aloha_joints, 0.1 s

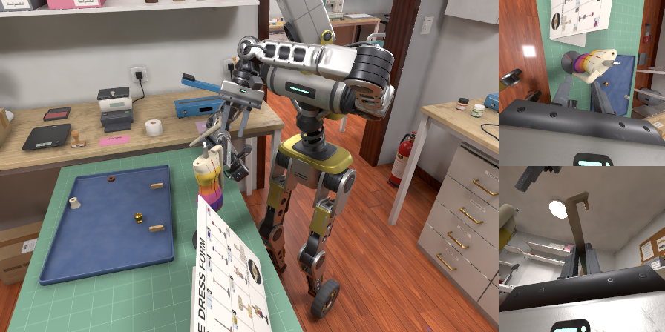R joints 23 32 -69 105 67 90 66, 402 -148 264, 54 -17 83, -69 -65 32, 14. L joints 125 16 -96 101 98 -88 -49, 431 9 358, 43 4 -90, 66 -69 29, 37. Torso joints 466. Base. Camera 948 556 751, -60 -57 -56, -68 73 0
[2.178, 0.280, -1.668, 1.771, 1.708, -1.527, -0.854, 0.34, 0.398, 0.564, -1.199, 1.830, 1.167, 1.579, 1.144, 0.13, 0.466, 0.000, 0.000, 0.000]

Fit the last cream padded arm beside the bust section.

[2.180, 0.123, -1.649, 1.647, 1.729, -1.524, -0.725, 0.34, 0.377, 0.501, -1.171, 1.843, 1.280, 1.582, 1.164, 0.09, 0.467, 0.000, 0.000, 0.000]
